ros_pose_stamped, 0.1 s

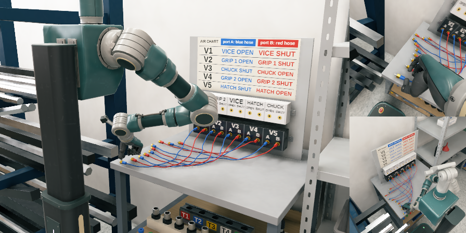R 284 107 32, -4 29 -96, 99 10 -1, 11, tips 17 28 106, 17 66 108, 7 43 74, -10 40 66, -22 39 60. Base. Camera -649 -842 562, 78 57 -26, 59 -80 0
pose: {position: {x: 0.2836, y: 0.1072, z: 0.0319}, orientation: {x: -0.663, y: -0.734, z: -0.095, w: 0.111}}
gripper: {position: 0.0113}
thumb: {thumb_x: 0.0175, thumb_y: 0.0282, thumb_z: 0.1060}
index: {index_x: 0.0173, index_y: 0.0658, index_z: 0.1080}
middle: {middle_x: 0.0066, middle_y: 0.0432, middle_z: 0.0743}
ring: {ring_x: -0.0098, ring_y: 0.0399, ring_z: 0.0662}
little: {little_x: -0.0217, little_y: 0.0387, little_z: 0.0596}
base: {forward: 0.0000, left: 0.0000, turn_left: 0.000}

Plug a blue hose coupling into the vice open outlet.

pose: {position: {x: 0.2839, y: 0.1121, z: 0.0153}, orientation: {x: -0.663, y: -0.734, z: -0.096, w: 0.110}}
gripper: {position: 0.0117}
thumb: {thumb_x: 0.0176, thumb_y: 0.0282, thumb_z: 0.1060}
index: {index_x: 0.0171, index_y: 0.0655, index_z: 0.1079}
middle: {middle_x: 0.0066, middle_y: 0.0432, middle_z: 0.0744}
little: {little_x: -0.0215, little_y: 0.0387, little_z: 0.0596}
base: {forward: 0.0000, left: -0.0001, turn_left: 0.000}
